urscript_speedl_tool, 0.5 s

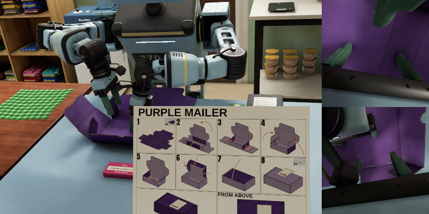R -226 591 1152, 18 98 -5, -24 0 -97, 66. L -158 678 1188, -25 97 6, 24 0 97, 101. Base. Camera 695, -5 47 88, 99 10 0

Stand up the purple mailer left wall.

speedl(in_tool([-0.031, -0.001, 0.166, 0.01, 0.00, 0.02]), a=5) # right
rq_move(33) # right
speedl(in_tool([0.008, 0.003, -0.035, 0.01, 0.00, 0.02]), a=5) # left
rq_move(20) # left
set_base([0.000, 0.000, 0.000])
